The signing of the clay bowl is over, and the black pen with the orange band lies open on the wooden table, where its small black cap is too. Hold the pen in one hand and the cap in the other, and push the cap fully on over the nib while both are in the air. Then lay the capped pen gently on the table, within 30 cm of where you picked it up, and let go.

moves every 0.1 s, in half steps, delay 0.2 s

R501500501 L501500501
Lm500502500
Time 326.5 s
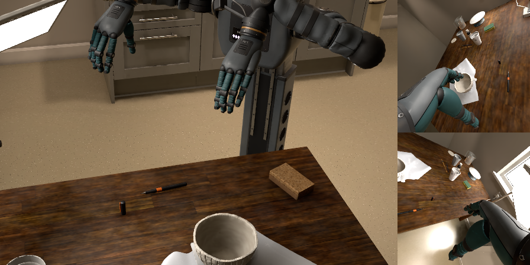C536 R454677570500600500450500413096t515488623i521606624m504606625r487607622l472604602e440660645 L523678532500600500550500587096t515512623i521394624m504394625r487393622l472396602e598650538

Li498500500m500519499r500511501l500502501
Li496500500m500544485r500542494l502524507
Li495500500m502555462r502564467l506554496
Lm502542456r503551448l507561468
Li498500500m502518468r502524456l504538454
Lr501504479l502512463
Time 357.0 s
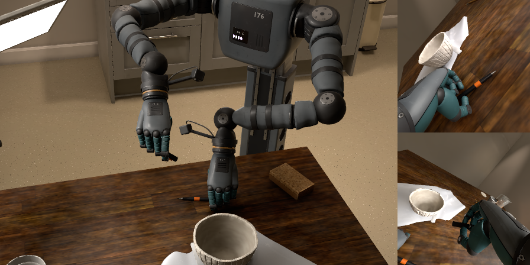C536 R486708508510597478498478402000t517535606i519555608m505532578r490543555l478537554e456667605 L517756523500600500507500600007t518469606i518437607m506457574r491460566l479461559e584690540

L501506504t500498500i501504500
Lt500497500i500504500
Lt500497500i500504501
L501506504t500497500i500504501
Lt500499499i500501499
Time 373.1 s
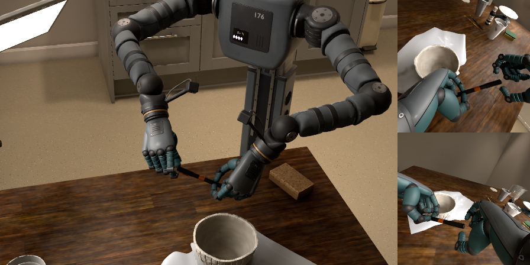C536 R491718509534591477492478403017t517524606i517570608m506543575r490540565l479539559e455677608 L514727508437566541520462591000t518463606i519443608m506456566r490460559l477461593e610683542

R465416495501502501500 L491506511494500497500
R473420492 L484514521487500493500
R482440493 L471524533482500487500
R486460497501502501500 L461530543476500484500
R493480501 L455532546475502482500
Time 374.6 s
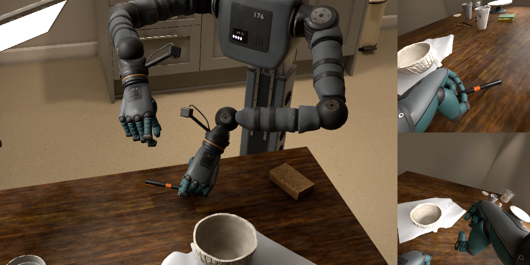C536 R481695507532592478490480403017t517524606i517570608m506543575r490540566l479539560e455666607 L495750527457590510515496599000t518463606i519443608m506456566r490460559l477461593e586695542

hold
hold
hold
L503498500
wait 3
L501506501499500499500
L501514501499500496500
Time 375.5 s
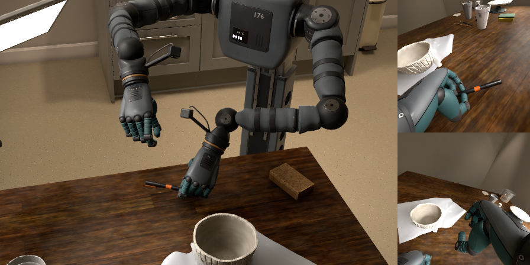C536 R481696507532592478490480403017t517524606i517570608m506543575r490540566l479539560e455666607 L495750526458590510515496599000t518463606i519443608m506456566r490460559l477461593e587695542

L500518503499500496500
L500516503499500496500
L501512501
L501506501500500497500
hold
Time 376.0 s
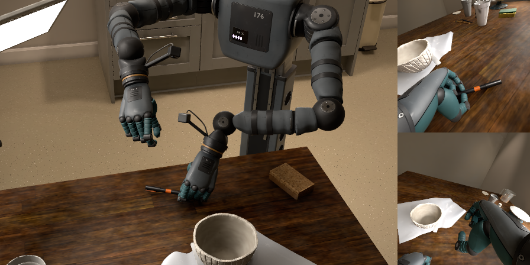C536 R481696507532592478490480403017t517524606i517570608m506543575r490540566l479539560e455666607 L496754526461591509515496599000t518463606i519443608m506456566r490460559l477461593e585696543

L501500501
L501500501
hold
Lt501490495i502511494l502500501
L501500501t501497498i501504498l501500501
L501502501t500501500i500499500l501500500
Lt500501500i500498500l502499500
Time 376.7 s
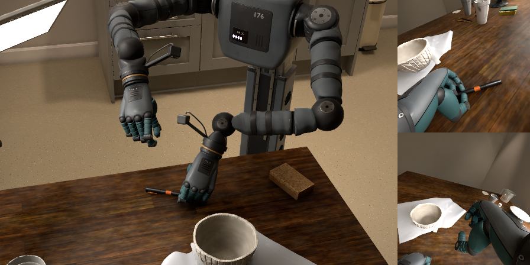C536 R481696507532592478490480403017t517524606i517570608m506543575r490540566l479539560e455666607 L496754526461592510515496599000t518463606i519444608m506456566r490460559l476462593e585697543

L504500502t499502500i499498500l502499500
L508498500t500502500i500498500l500499500
L513494499t499506500i499494500m500500502r500500502l501502494
L514480500t499509501i499490500m500500505r500500504l502503481
L518460502m500500506l502501476
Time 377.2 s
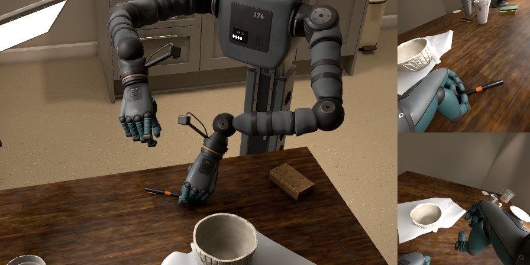C536 R481696507532592478490480403017t517524606i517570608m506543575r490540566l479539560e455666607 L497755526462592510515496599002t518465606i518441608m506456566r490460559l478463592e586696543

L524434505t499505501m500500505r500500502l502498481e524466485
L530416508t500502500m500500503r500500502l501497490e529456484
L528422512m500500502r500500502l500497493e524462488
L522440512l501499496
L511466506r500500502
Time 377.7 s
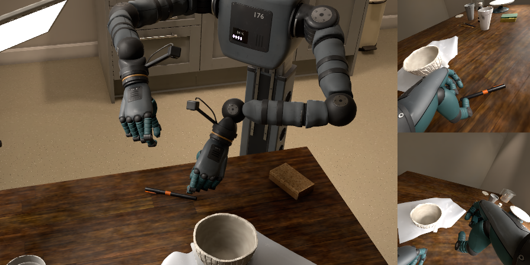C536 R481695507532592478490480403017t517524606i517570608m506543575r490540566l479539560e455666607 L503739527461592509515496599015t517474607i517431608m506457573r490460563l479463565e593688539

Lr500500502l501500498
hold
hold
Ll500499499
hold
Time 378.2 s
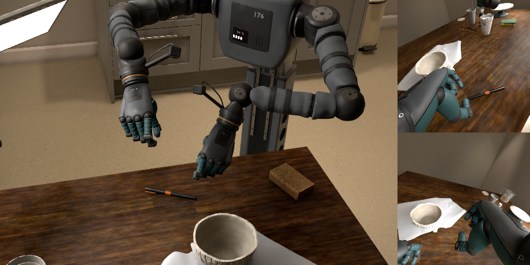C536 R481696507532592478490480403017t517524606i517570608m506543575r490540566l479539560e455666607 L505733528461592510515496599016t517475607i517431608m506457574r490460566l479462561e594686539

hold
L500500503
hold
hold
hold
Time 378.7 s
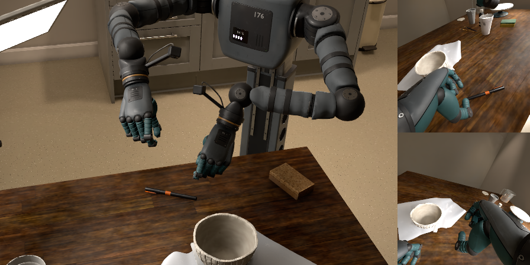C536 R481696507532592478490480403017t517524606i517570608m506543575r490540566l479539560e455666607 L505733528461592510515496599016t517475607i517431608m506457574r490460566l479461560e594686539

done
